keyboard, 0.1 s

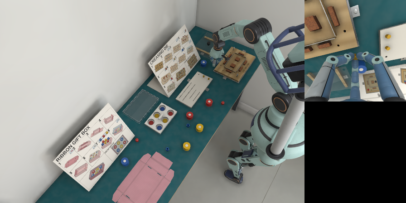R 333 1374 1183, -1 100 0, -99 -1 -15, 7, tips 0 -11 146, 10 6 146, -10 5 146. Base. Camera 1443, -7 84 54, 100 8 0

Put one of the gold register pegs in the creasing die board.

> d14 f4 w6 e3 x7
